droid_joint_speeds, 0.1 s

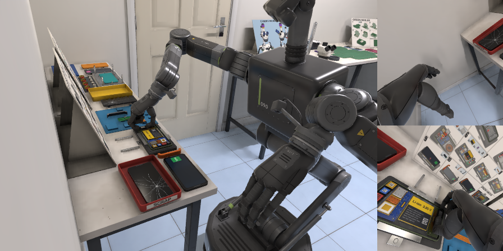R joints 123 68 -122 126 -127 63 -103, 483 -287 817, 0 0 -100, 99 -13 0, 13, tips 17 27 106, 18 67 108, 6 44 74, -10 40 66, -22 39 59. L joints 69 68 -32 128 68 -96 47, 453 301 939, 0 0 -100, -100 0 0, 96, tips 15 12 123, 21 -106 124, 4 -106 125, -13 -107 122, -28 -104 102. Torso joints 171. Base. Camera 815 553 1341, -47 -73 -49, -85 52 6

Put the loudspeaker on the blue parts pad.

[0.00, 0.00, 0.00, 0.00, 0.00, 0.00, 0.00, 0.93, 0.000, 0.030, 0.000, 0.000, -0.020, 0.000, 0.000, 0.000, 0.000, 0.000, 0.000, 0.000, 0.000, 0.000, 0.000, 0.00, 0.00, 0.00, 0.00, 0.00, 0.00, 0.00, 0.00, 0.000, 0.000, 0.000, 0.000, 0.000, 0.000, 0.000, 0.000, 0.000, 0.000, 0.000, 0.000, 0.000, 0.000, 0.000, 0.000, 0.000, 0.000, 0.00]
